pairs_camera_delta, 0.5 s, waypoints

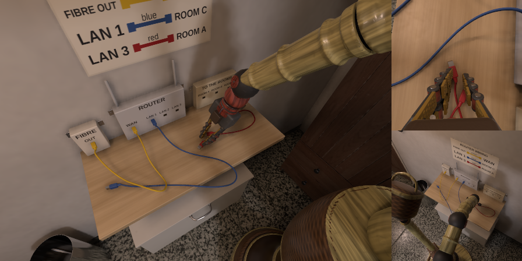R 40 29 734, -37 58 73, -59 -75 30, 24. Camera 624, -1 -62 -78

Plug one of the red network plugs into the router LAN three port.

position x=+10 y=-11 z=-16 grip=+1
